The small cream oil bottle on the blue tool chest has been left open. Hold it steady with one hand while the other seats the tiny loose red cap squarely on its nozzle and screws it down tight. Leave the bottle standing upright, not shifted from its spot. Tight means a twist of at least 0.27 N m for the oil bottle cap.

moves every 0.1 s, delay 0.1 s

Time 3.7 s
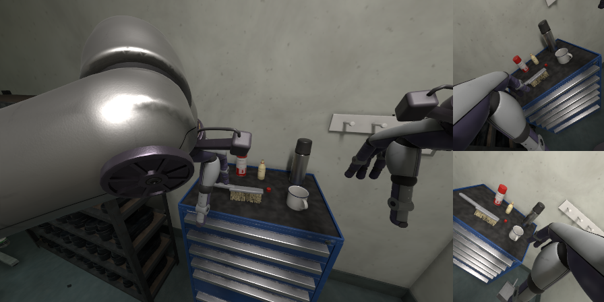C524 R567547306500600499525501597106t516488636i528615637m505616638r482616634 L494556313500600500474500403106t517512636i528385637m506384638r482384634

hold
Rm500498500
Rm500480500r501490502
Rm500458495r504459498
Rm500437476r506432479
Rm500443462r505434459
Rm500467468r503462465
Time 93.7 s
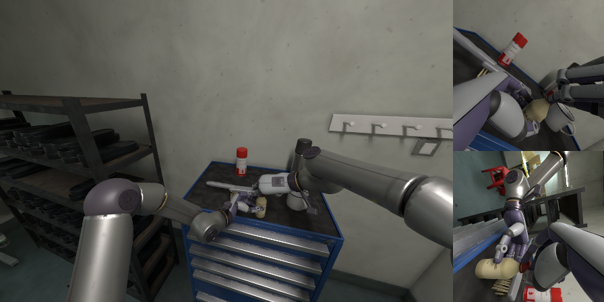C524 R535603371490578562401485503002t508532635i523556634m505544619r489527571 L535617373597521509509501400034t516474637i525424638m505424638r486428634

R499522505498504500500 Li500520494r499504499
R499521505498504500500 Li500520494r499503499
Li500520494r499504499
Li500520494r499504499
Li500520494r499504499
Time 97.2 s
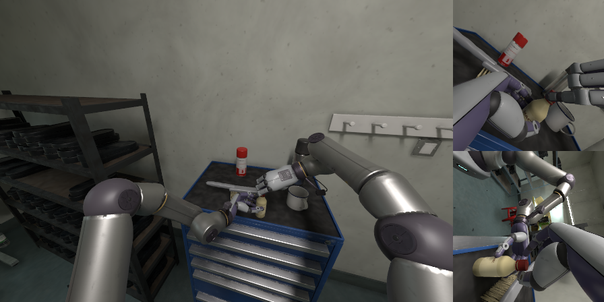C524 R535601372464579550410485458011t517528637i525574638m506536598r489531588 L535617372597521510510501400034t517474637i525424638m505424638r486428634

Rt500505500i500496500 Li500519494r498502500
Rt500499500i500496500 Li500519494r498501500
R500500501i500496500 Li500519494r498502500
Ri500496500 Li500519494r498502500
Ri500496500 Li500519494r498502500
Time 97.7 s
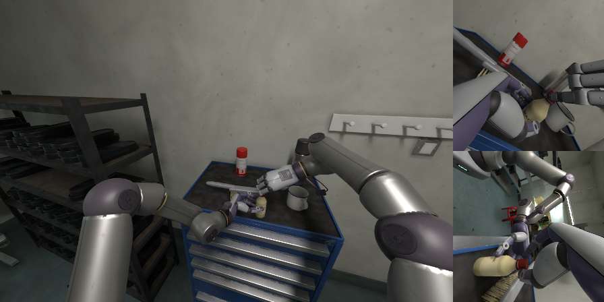C524 R536601372464579550410485458005t517531637i524568638m505536598r489531588 L535617372597521510510501400034t517474637i525424638m506424638r486428633

Rt500502500i500499500 Li500519494r498502500
Rt501511498i499492497m500499498r500499498 Li500519494r498503499
Rt501517495i499486494m500498495r500498495 Lt500470490i500519494r498503499
Rm500498495 Li500519494r498502500
R500500500t502515496i499485495m500498495r500499495 Li500519494r498502500
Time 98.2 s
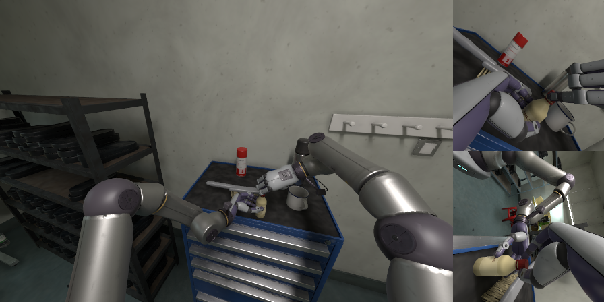C524 R536601372464579550410485458001t516533637i524565638m506535596r489530586 L535617372597521510510501400034t517474637i525424638m506424638r486428633

Rt502515496m500498495r500499495 Li500519494r498502500
Rt502516496i498484494m500498495r500499495 Li500519494r498502500
Rm500498495r500499495 Li500519494r498502500
Rt503517495i499483493m500499495r500499495 Li500519494r498503499
Rt503518495i499482493m500499495r500499495 Li500519494r498503499
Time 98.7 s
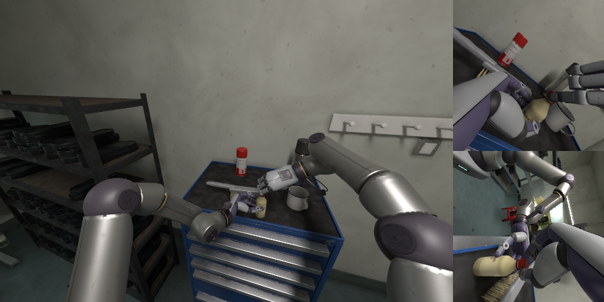C524 R536601372464579550410485458000t516533637i524565638m505532588r489528578 L535617372597521510510501400034t517474636i525424638m505424638r486428634

Rt503519494m500499495r500500495 Li500519494r498502499
Rt503520494i499481492m500499495r500500496 Li500519494r498502500
Rt503520493m500500496 Li500519494r498502500
Rt503521493i498480491r500500498 Li500519494r498502500
Ri498479491m500501498 Li500519494r498502500
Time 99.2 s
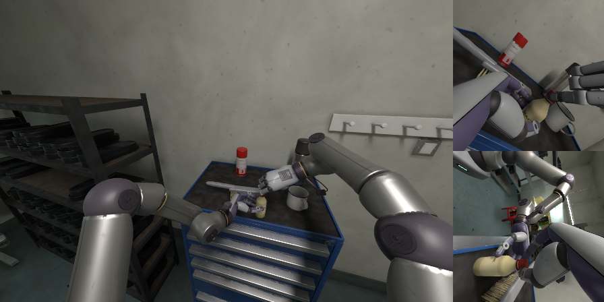C524 R536601372464579550410485458000t516534637i524565638m505531581r489527571 L535617372597521510510501400034t517474636i525424638m506424638r486428634

Rt503523492i498477489 Li500519494r498502500
Rt504526491i498474488 Li500519494r498502500
Rt504529489i498471486 Li500519494r498503499
Rt504531487i497470484 Li500519494r498503499
Li500519494r498502500
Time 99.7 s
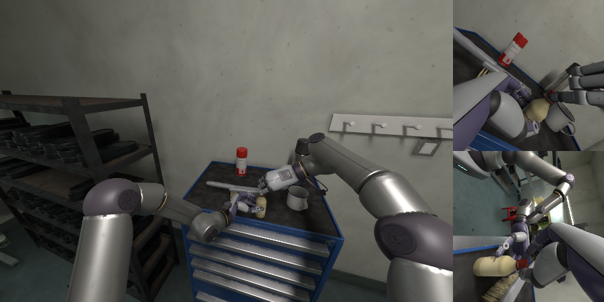C524 R536601372464579550410485458000t516534637i524564638m506532579r489528570 L535617372597521510510501400034t517474636i525424638m505424638r486428634

Li500519494r498502500
R500500500500499500500 Li500519494r498502500
Li500519494r498502499
Rt505530488m500499505 Li500519494r498502499
R500500500500500500500m500503510 Li500519494r498502500
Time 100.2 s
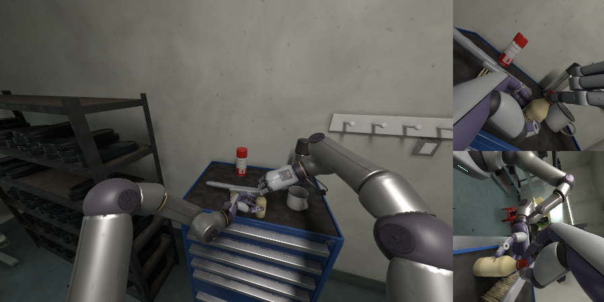C524 R536601372463579550411485458000t516535636i524564638m506532579r489528570 L534617372597521510510501400034t517474636i525424638m505424638r486428634

Rm500503510 Li500519494r498501500
Rm500504510 Li500519495r498502500
Rm500504510 Li500519495r498502500
Rm500505510 Li500519494r498502500
Rm500504509 Li500520494r498502500
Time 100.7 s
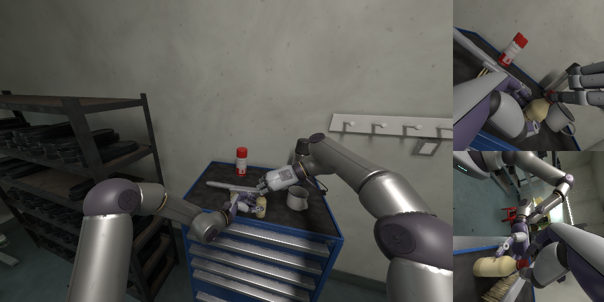C524 R536601372463579550411485458000t516535636i524564638m505536594r489528570 L535617372597521510510501400034t517474636i525424638m506424638r486428634

Rm500502507 Li500520494r498503499
Li500519494r498503499
Li500519494r498502500
Li500519494r498502500
Li500519494r498502500
Li500519494r498502499
Rm500496501 Li500519494r498502499
Rm500501505 Li500519495r498502500
Rm500502506 Li500519495r498501500
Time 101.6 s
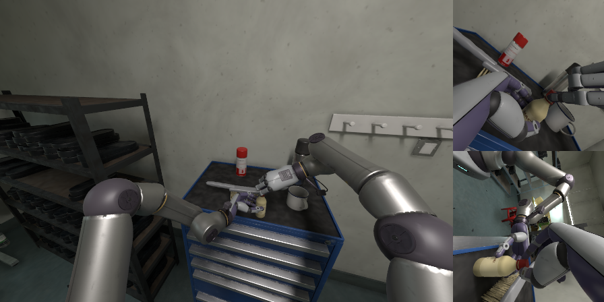C524 R536601372463579550411485458000t516535636i524564638m505539605r489528570 L535617372597521510510501400034t517474636i525424638m505424638r486428633

Rm500503507 Li500519494r498502500
Rm500502505 Li500520494r498502500
Rm500502505 Li500520494r498502500
Rm500502505 Lt501470490i500519494r498502500
Li500519494r498503499
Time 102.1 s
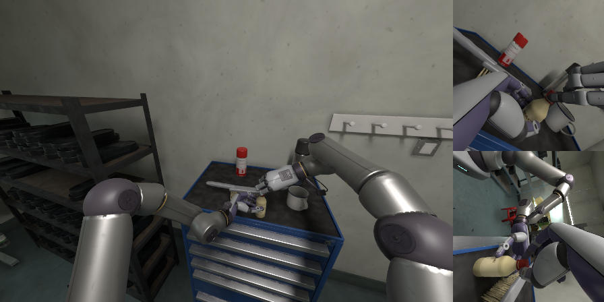C524 R536601372463579550411485458002t516535636i524564638m505542614r489528570 L534617372597521510510501400034t517474636i525424638m506424638r486428634

Li500519494r498503499
Li500519494r498502500
Li500519494r498502500
Li500519494r498502500
Li500519495m500511497r498502499
Rm500501504 Li500519495r498502499
Rm500502504 Li500519494r498502500
Rm500502504 Li500520494m500511496r498501500
Rm500502504 Li500520494r498502500
Rm500502504 Li500519494r498502500
Rm500502504 Li500519494r498502500
Rm500502504 Li500519494r498502500
Li500519494r498503499
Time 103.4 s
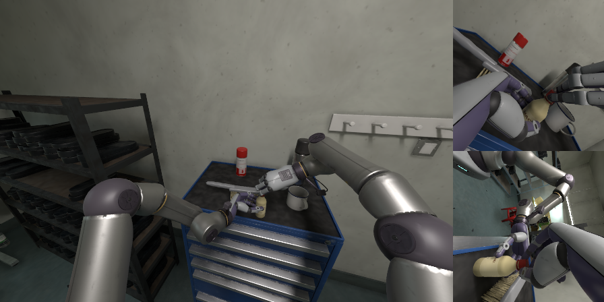C524 R536601372463579550411485458004t516535636i524564638m505547625r489528570 L534617372597521510510501400034t517474637i525424638m506424638r486428634

Lt500470490i500519494r498503499
Rm500503504 Li500519494r498502499
Rm500504504 Li500519494r498502500
Rm500505505 Li500519494r498501500
Rm500507505 Li500519494r498502500
